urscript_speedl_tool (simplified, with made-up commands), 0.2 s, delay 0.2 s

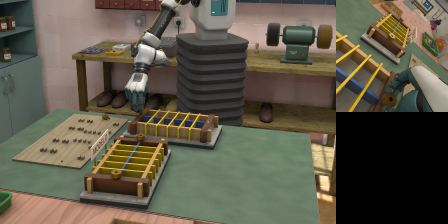R -107 544 1562, -1 100 -1, -24 -1 -97, 21, tips 15 29 124, 24 64 125, 7 65 125, -10 43 56, -22 42 51. Base. Camera 640, 0 34 94, 100 0 0

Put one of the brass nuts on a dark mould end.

speedl(in_tool([0.001, 0.000, 0.015, 0.02, 0.06, 0.28]), a=5)
rq_move(239)
set_thumb([0.000, 0.000, 0.000])
set_index([0.000, 0.000, 0.000])
set_middle([0.000, 0.000, 0.000])
set_ring([0.000, 0.000, 0.000])
set_little([0.000, 0.000, 0.000])
set_base([0.000, 0.000, 0.00])
